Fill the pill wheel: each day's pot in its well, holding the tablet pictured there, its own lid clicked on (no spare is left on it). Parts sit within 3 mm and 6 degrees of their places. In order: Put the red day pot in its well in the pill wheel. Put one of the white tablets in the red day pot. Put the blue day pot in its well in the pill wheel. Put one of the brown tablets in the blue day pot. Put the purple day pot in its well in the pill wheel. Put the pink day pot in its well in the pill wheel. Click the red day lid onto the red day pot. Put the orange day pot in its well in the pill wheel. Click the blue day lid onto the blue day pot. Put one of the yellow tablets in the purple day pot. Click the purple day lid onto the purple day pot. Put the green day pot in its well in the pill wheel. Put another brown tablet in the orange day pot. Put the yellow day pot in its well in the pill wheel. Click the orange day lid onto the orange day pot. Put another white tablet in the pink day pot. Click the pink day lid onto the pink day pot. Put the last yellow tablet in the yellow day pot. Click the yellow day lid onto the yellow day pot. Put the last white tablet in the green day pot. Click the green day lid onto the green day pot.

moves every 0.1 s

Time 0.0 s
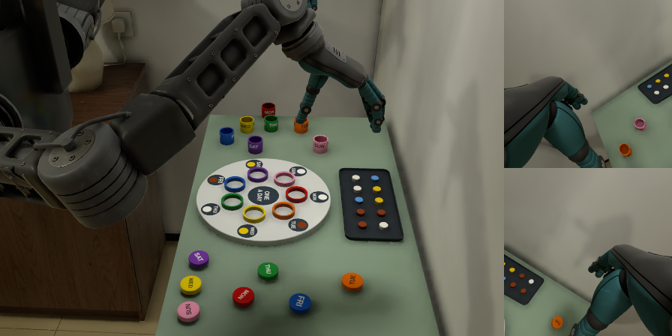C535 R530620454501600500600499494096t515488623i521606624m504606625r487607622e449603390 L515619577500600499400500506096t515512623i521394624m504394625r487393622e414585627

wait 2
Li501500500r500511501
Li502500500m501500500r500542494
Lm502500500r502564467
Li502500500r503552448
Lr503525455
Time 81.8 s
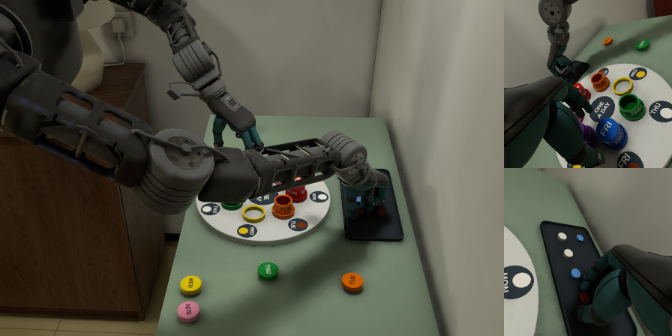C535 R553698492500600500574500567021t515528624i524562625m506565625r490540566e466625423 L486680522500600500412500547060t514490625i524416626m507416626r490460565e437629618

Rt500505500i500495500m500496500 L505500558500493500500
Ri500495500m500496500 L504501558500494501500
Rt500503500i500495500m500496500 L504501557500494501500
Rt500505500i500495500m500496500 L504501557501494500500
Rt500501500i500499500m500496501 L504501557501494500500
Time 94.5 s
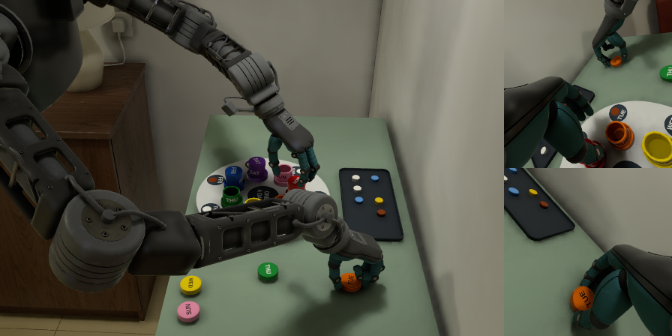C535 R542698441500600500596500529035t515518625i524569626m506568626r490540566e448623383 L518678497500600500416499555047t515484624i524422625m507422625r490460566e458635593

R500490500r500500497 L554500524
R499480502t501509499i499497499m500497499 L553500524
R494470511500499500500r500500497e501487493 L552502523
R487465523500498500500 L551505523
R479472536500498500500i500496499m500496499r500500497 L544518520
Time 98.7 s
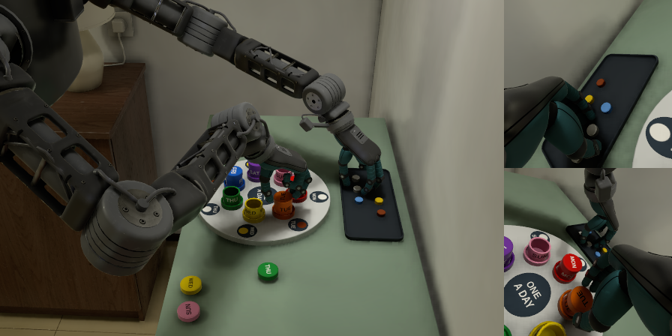C535 R511684489500600500593500537046t515514624i523575625m506574625r489543557e454628395 L555698514500600500416500554031t515476625i524432625m507430625r490460566e465634583

R477486465500496500500t500495500i500510500m500511500r501497507 L500502500t500495500i500505500m500504500
R470492456500495500500m500503500r500499506 Lt500495500i500505500m500504500
R469496454500495501500r500500504 Lt500495500i500506500m500504500
R469499453500496501500t500501500e463478457 Lt500495500i500506500m500504501
R470500453500496500500 Lt500495500i500506500m500504501
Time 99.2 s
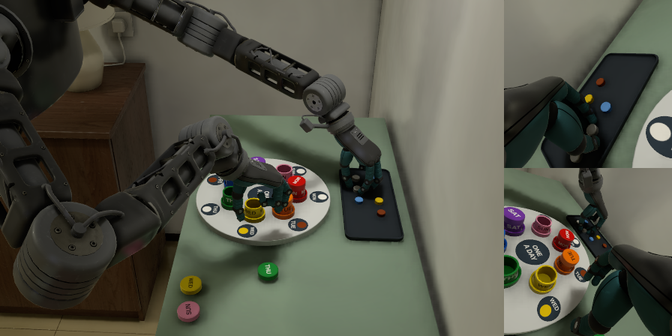C535 R497680467500600500590500544061t515509624i523585625m506585625r490540566e438620373 L555698514500600500416500554017t515470625i524440626m506436625r490460566e465634582

R470500453500495500500 Lt500495500i500506500m500505500
R469500453500495501500 Lt500494500i500506500m500506500
R469500453500495501500 Lt500499499i500501499m500506499
R469501453500495501500 Lm500506500
R469503453500495500500 Lt501494499i499504499m500501500
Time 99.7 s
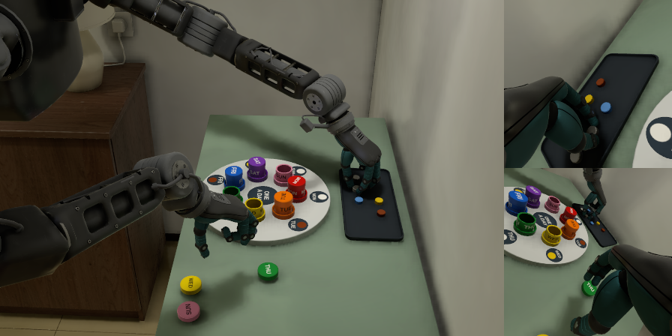C535 R482680445500600500586500551061t515509624i523585625m506585625r490540566e413604356 L555698514500600500416500554010t515468625i524443626m507443626r490460566e465634582

R469506454500496500500 Lt501492498i499506499m500501499r500500499
R471514458500496501500 Lr500500497
R476521464500495501500 L500499500t500492498
R485525477500496500500 L500492500i499504499r500500497
R494524490500497500500 L498483501
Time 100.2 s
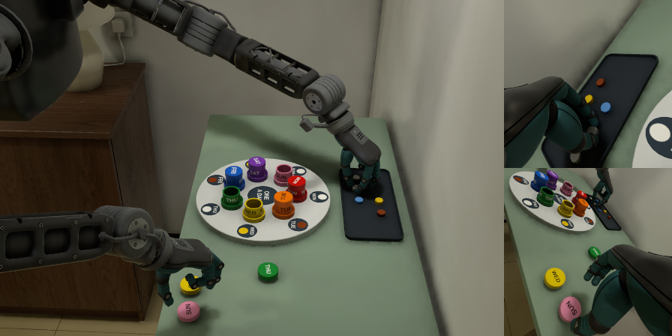C535 R467688423500600500581500559061t515509624i523585625m506585625r490540566e396591353 L554697514500600500416500554009t514467625i525444626m507442626r490459563e465634583

R499515500 L489473502e498492518
L477470504500498500500e493492527
R500501500 L462476506500497500500
L453486507500497500500
L449494507500498501500t502493499m499503499
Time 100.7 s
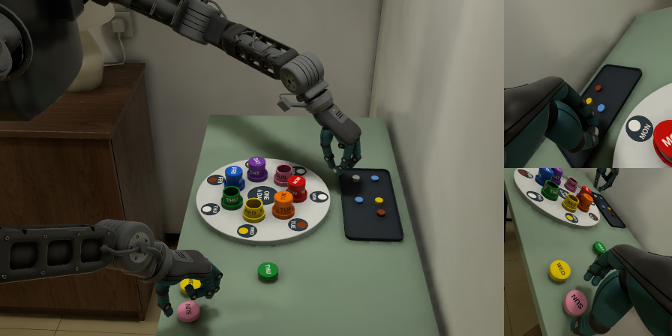C535 R467692423500600500580500560061t515509624i523585625m506585625r490540566e397593353 L540685516501600500414501552009t514467625i525444626m507442626r490459562e459632597

L450498507500498501500
L451501507500497500500
L454502506
L464504504500498501500
L478505503
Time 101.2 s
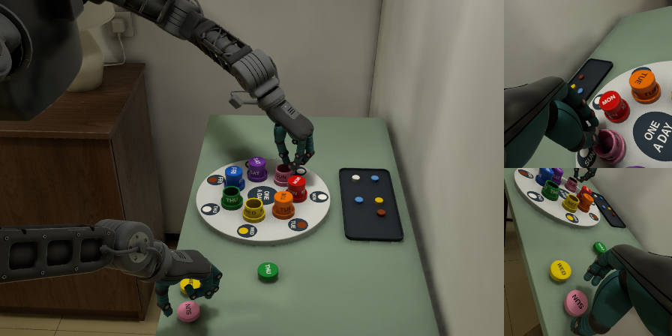C535 R467692423500600500580500560061t515509624i523585625m506585625r490540566e397593353 L518686519501600500413501548009t514467625i525444626m506443626r490459562e446633609

L490504501
hold
hold
hold
R500507501t500506500i500495500m500495500 L500500500t501497499i499503499m500501499
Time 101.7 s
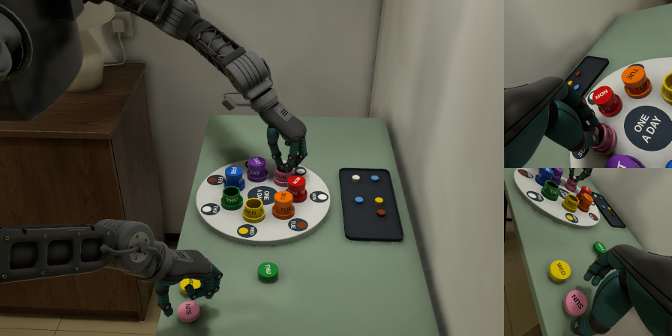C535 R467692423500600500580500560060t515509624i523584625m506585625r490540566e397593353 L514687520500600500412500548009t514467625i525444626m506443625r490459562e445633610

R500514501 Lt500501500i500501500m500501500
R499516501i500495500m500495500 Lt500502500i500498500m500498500
R499514500t500504500i500495500m500495500 Lt500504500i500495500m500495500
R499508500t500504500i500495500m500495500 Lt501509500i499487500m500488500r500500501
R500503500i500495500m500495500 L500499500t501510499i499485499m500487500r500500503
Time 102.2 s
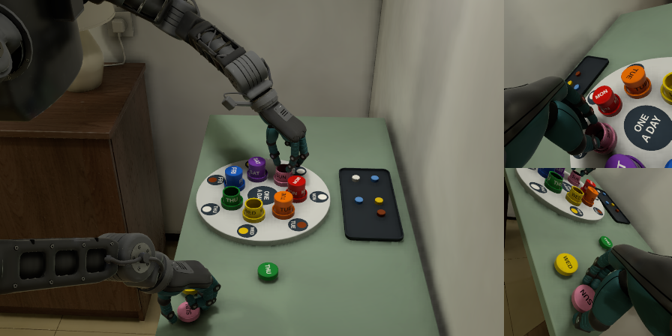C535 R467698423500600500580500560044t515517624i523576625m506576625r490540566e400597353 L514687520500600500412500548024t515474625i524436627m506435625r490460562e445633610

Rt500504500i500495500m500495500 L503494501t501507499i499489499m500491500e503495502
Rt500504500i500495500m500495500 L508490503t500502499i500496499r500500503e506493502
R501500500i501495500m500495500 L519490507e508493500
Rt500504500i500495500m500495500 L527494510e509494498
Rt500499500i500498500m500495500 L527497509
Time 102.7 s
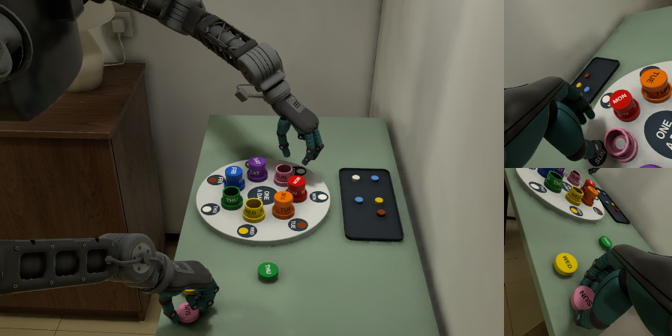C535 R467698423500600500580500560035t515520624i524570625m506570626r490540566e400597353 L520683522500600500412500548034t515478624i524429625m506429625r490460566e448631610

R500499500t500502500m500499500 L520499507
R499494500t500507499i500498499m500498499r500500498 L511500504
R500488500m500499499r500500497 L504500502
R500483500t500508499i500497500m500497499
R500482500t500506499r500500497
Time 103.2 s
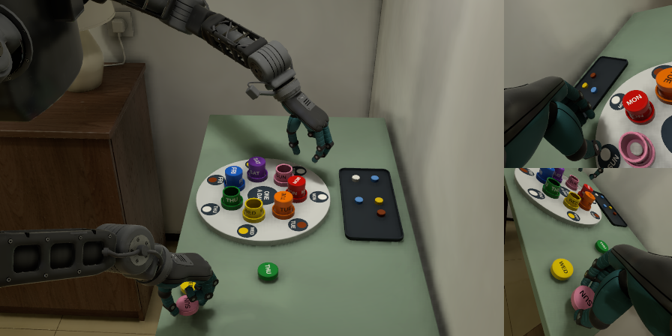C535 R467693423500600500580500560034t515521624i524570626m506570626r490540563e398595353 L526683524500600500412500548034t515478624i524429625m506429625r490460566e450630609

R500488500i499496499r500500497
R500495500
hold
R500500500i500497500r500501499
R500499500 L501500499
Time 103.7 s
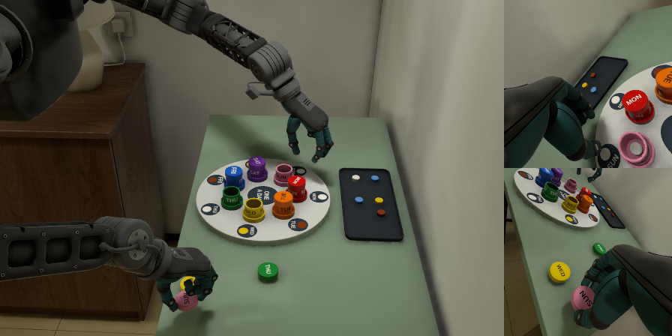C535 R467691423500600500580500560034t515521624i524569625m506569626r490541560e397593353 L526683524500600500412500548034t515478624i524429625m506429625r490460566e450630609

R501491501 L509502495500505500500
R503481504 L519505490500510500500
R510476518 L532508483500513500500
R517478534 L542510477500514500500
R522485546 L548511474500514499500
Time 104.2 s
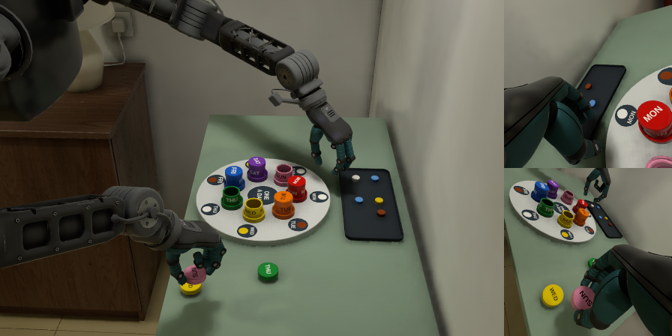C535 R470682431500600500580500560034t515521624i524569626m506569626r490541560e400594353 L538686518499600500421499562034t515478624i524429625m506429625r490460566e458630599

R524492549e545531510 L549511473500513499500
R523497548e548531515 L546511474500512500500
R523499547e547530519 L544510476500512500500
R522501548e546531524 L537509481500510499500
R523500549 L528507486501508499500
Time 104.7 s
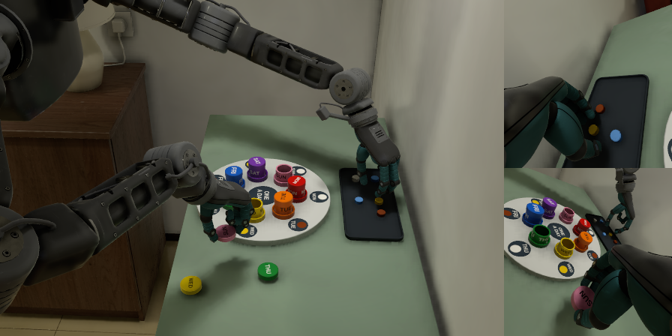C535 R484680458500600500580500560034t515521624i524569626m506569626r490541560e424611361 L562692504499600499438500578034t515478624i524429625m506429625r490460566e473627571

R523500550 L515505493501505499500
R524500551t501506499r500501499
R524500552
R524500551e539516542 L500501502
R524500550e536512544
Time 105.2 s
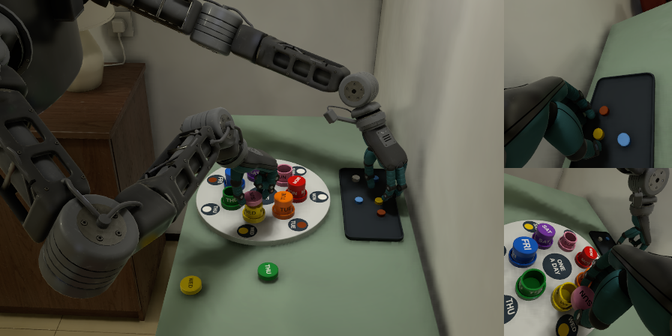C535 R497680484500600500580500560034t515521624i524569626m506569626r490542559e446623381 L565693503500600500440500580034t515478624i524429625m506429625r490460566e475625563

R523500549
R523500551
R523501550
R524501549
R523503547e519501548
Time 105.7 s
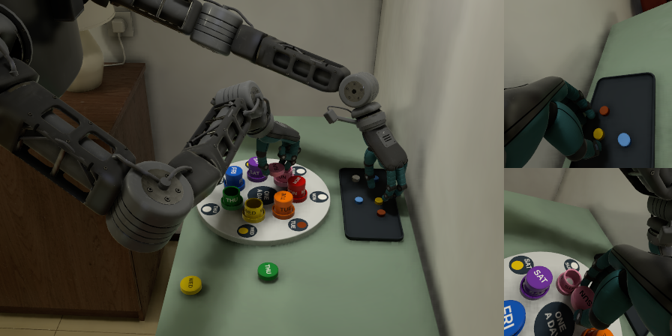C535 R509681511499600500580501560034t515521624i524569626m506569626r490542559e460628406 L565693503500600500440500580034t515478624i524429625m506429625r490460566e475625563

R517507537
R511511523
R505510509
hold
R500501500
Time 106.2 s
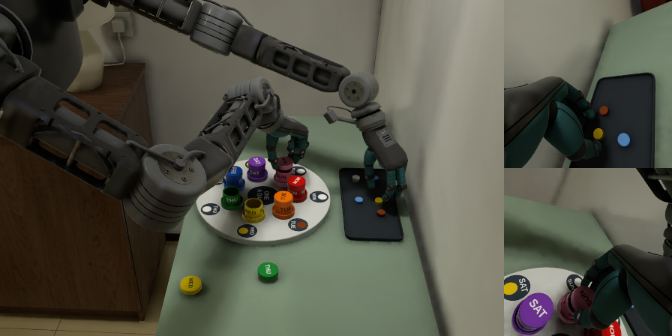C535 R513684519500600500580500560034t515521624i524569626m506569626r490542559e464629419 L565692503500600500440500580034t515478624i524429625m506429625r490460566e475625563

hold
Rt501508499i499496499m500496499
R500501500t502517496i499491497m500492497r500500501
R500503500t503528492i498486496m499487495r499500500
R499506500t503533489i498484495m499485494r500500499
R499508500t503533489i498483495m499485494r500501498
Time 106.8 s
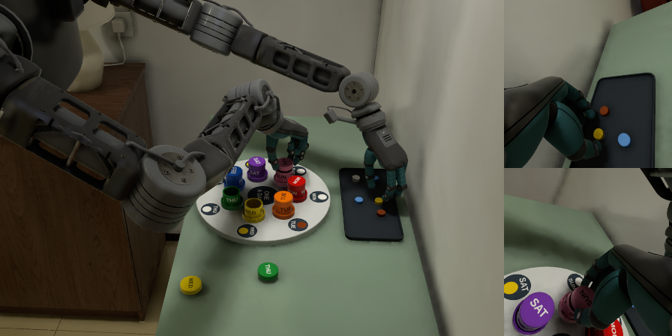C535 R513685519500600500580500560031t516522624i524569625m506568625r489542559e463629419 L565692503500600500440500580034t515478624i524429625m506429625r490460566e475625563

R500509500r500501498
R500511500r500501498
R499513499m500485494
R498516498
R498516498
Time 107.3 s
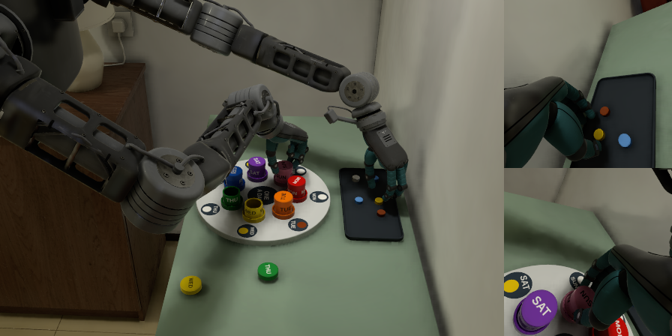C535 R513688520500600501580499560031t516521624i524567625m506567624r490543556e462631419 L565692503500600500440500580034t515478624i524429625m506429625r490460566e475625563

hold
R498509498 L499500500
R498503498
R498502499
R499502499
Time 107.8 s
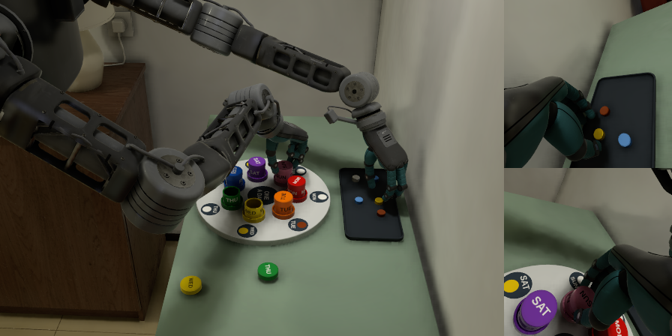C535 R513687520500600500580500560031t516521624i524567625m506567624r490543556e462631419 L565692503500600500440500580034t515478624i524429625m506429625r490460566e475625563

hold
hold
R499502499t501521495i499491498m500491497 L500507500t500494500i500505500m500505500
R499501499t500504500i500498500m500498500 L500513500
R499500499t500498500i500502500m500502500 L499516499i500505500m500505500
R499499499t500496500i500504500m500504500 L499513499t500496500i500506500m500505500
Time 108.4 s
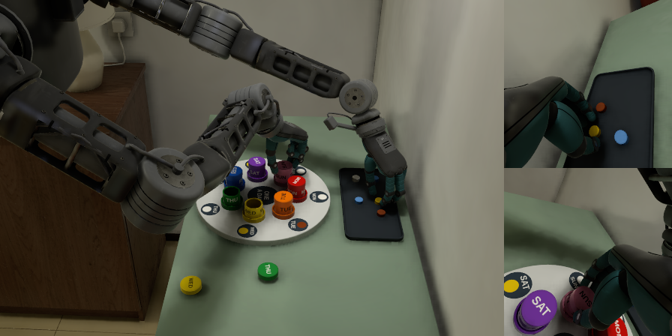C535 R513687519500600500580500560034t516519625i524568625m506568625r490543556e462631419 L565696503500600500440500580024t515472624i524433625m506433625r490460566e474626560

R498491497t500493500i500508500m500508500r500499501 L500509500t500496500i500505500m500505500
R496483492t500488500i500517500m500517500r500499505e503491489 Li500506500m500505500
R488482478500498500500t500492500i499513500m500513500r500497507 Lt500496500i500506500m500505500
R479486463500497500500r500498507 Lt500496500i500506500m501505500
R473493453500496500500i500501500m500501500r500499505 Lt500496500i500506500m501505500
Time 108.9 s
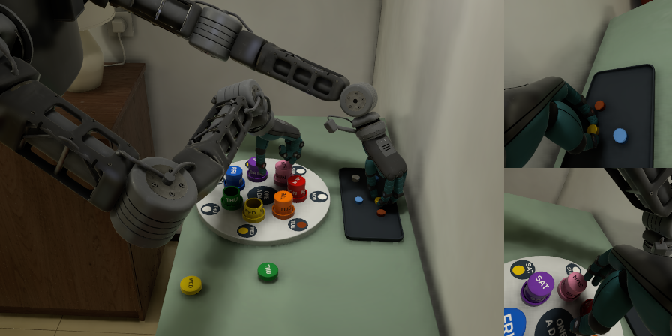C535 R508681511500600500579500562061t515509624i524584625m506584625r490540563e461628408 L566698503500600500440500580012t515468624i524441626m506441626r490460566e474626559

R472497452500496500500 Lt500501500i499501500m500505500
R471499452500496501500t500501500r500500502e476490450 Lt500498499i499502499m500501499
R471499451500496501500e473486451 Lt501494499i499504499m500501499r500500499
R472500451500495501500e469485453 Lm500500499r500500498
R472501451500495501500e466482455 Lt501494499r500500497
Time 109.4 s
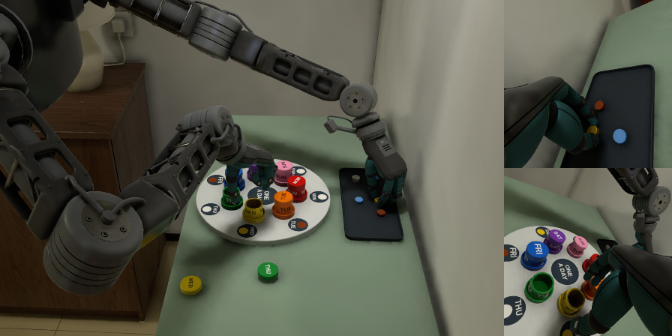C535 R492680483500600500573500568060t515509624i524584625m506584625r490540566e447623382 L565698503500600500440500580010t515468625i524443626m507443625r490459564e474626559

R472501451499496501500
R472500451499496500500 L499500500
R471500452500496500500 L499492500
R471501451500496501500 L498482500
R473503451500496501500 L494468499500499500500
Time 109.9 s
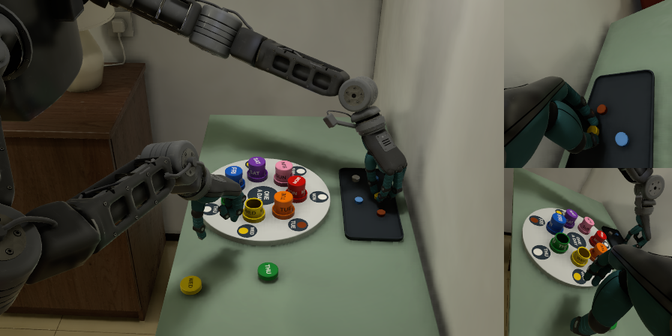C535 R477680457500600500568500573060t515509624i524584625m506584625r490540566e424610362 L565693503500600500440500580010t515467625i524443626m506443625r490460563e474626562

R474506452500496500500 L486461498500497500500m500502499r500499499
R474514456500496500500 L471467494500497500500e494498541
R477522462500496501500 L457480491500497501500e489502540
R486526477500496501500 L449492489499497501500e485507535
R495524491 L448497488499497500500
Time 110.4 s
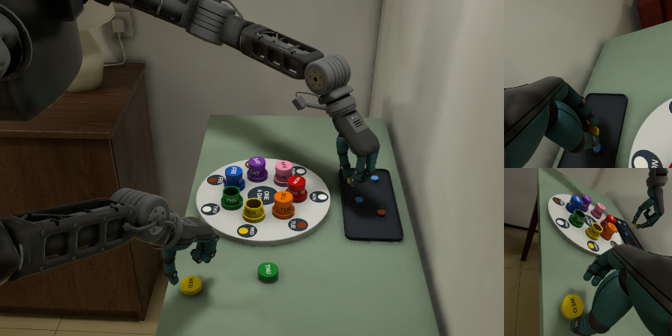C535 R466688439500600500563500578060t515509624i524584625m506584625r490540566e406599354 L549681499500600500436500577010t515467625i524443626m507443625r490459562e470626581

R499515499 L447499488499497500500
L447499488499497501500
L447499488500497501500
L448499488500497501500
L448500488500497500500e487509510
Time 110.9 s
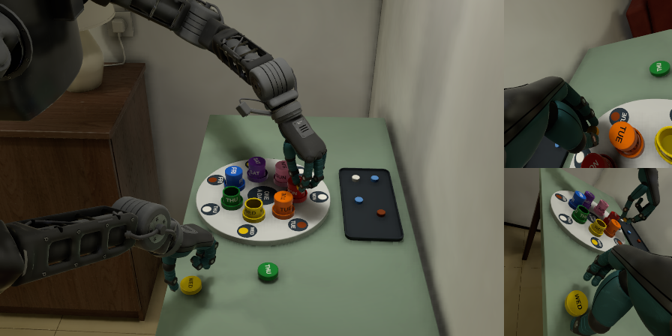C535 R466691439500600500562500578060t515509624i524584625m506584625r490540566e406601354 L518681493500600500431500573010t515467625i524443626m507443625r490459562e461632591

L448501489500497500500e488510508
L450503489500497501500e487512504
L454507490500497501500e487514501
L469512493500497500500
R500501500500499500500 L484516497
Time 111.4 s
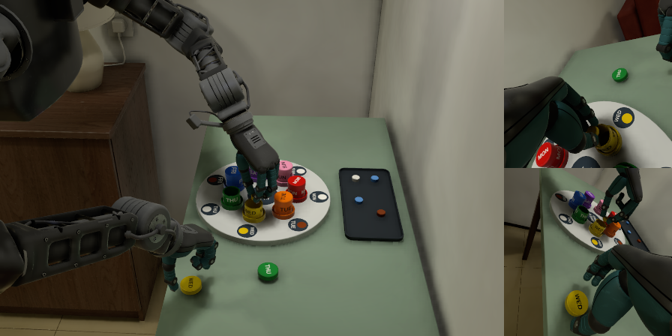C535 R466691439500600500562500578060t515509624i524584625m506584625r490540566e406601354 L497684488500600500428500569010t515467625i524443626m507443625r490459562e455639593

L495511499
hold
hold
hold
R501507500t500505500i500495500m500495500 L501501500t500498499i499502499m500501500
R501514500 L502501500t500499500i500501500m500501500
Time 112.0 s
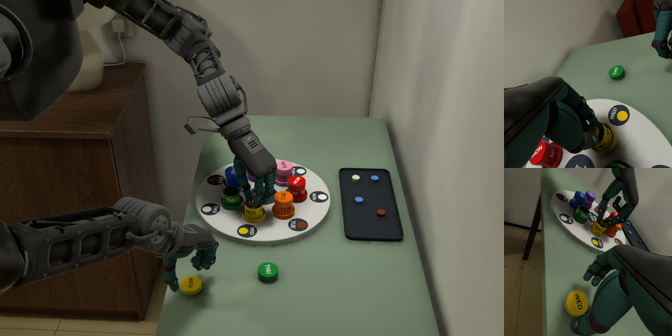C535 R466692439500600500562500579058t516510624i524583625m506583625r490540566e407601355 L496687488500600500427500569010t514468625i524443626m507443625r490459562e454640593

R500516500t499505500i500495500m500495500 Lt500502500i500498500m500498500
R500514500t499504500i500495500m500495500 Lt500504500i500495500m500495500
R500509500t500504500i500495500m500495500 Lt501510500i500486500m500488500r500500501
Rt500504500i500495500m500495500 L500498500t501510500i499485499m500487500r500501503
Rt500504500i500495500m500495500 L501492501t501506500i499489499m500491500
